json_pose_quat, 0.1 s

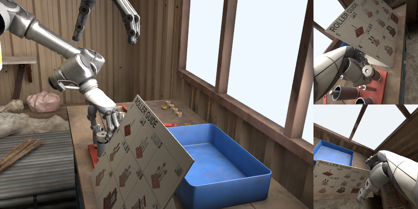R 596 -373 470, 0 0 -100, 100 -6 0, 104, tips 9 -10 133, 25 112 135, 7 113 135, -11 113 131. L 540 -120 117, 0 1 -100, -89 45 0, 34, tips 14 -26 134, 26 -75 135, 7 -76 135, -11 -47 60. Base. Camera 715 -1088 569, 0 94 -33, 100 1 4
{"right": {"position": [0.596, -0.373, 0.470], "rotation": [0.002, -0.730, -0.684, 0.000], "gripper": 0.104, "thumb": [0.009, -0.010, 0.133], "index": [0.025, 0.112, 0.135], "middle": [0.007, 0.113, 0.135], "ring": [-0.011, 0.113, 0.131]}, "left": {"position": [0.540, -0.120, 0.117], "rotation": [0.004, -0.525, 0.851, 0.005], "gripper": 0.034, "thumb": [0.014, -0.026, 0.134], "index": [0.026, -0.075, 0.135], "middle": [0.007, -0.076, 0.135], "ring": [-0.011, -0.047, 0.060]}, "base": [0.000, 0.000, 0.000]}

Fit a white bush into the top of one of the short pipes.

{"left": {"position": [0.541, -0.120, 0.111], "gripper": 0.019, "thumb": [0.014, -0.036, 0.132], "index": [0.025, -0.070, 0.134], "middle": [0.007, -0.070, 0.134], "ring": [-0.011, -0.046, 0.060]}}
